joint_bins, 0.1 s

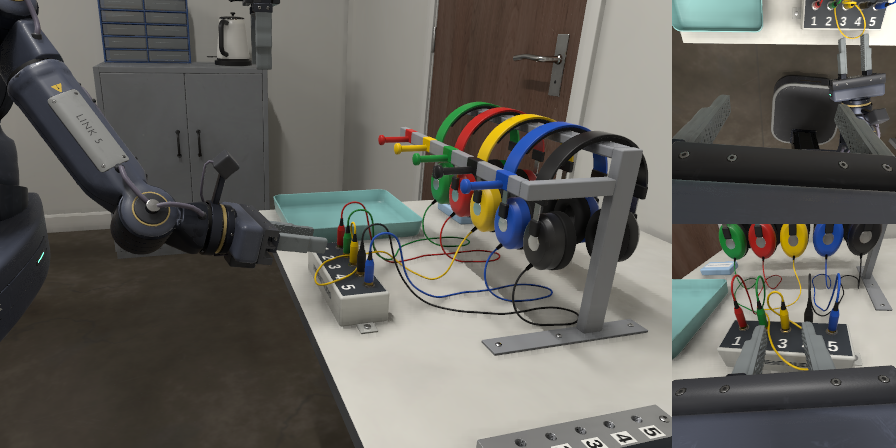R joints -76 94 -49 114 27 -52 39, 529 52 97, 94 24 -25, 25 -97 1, 36. L joints -12 21 1 83 -20 82 17, 475 198 330, 0 0 -100, 0 -100 0, 110. Torso joints 442. Camera 421 -627 371, 19 92 -34, 98 -20 3

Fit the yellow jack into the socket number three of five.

123 122 128 135 127 128 128 153 128 128 128 128 128 128 128 255 128
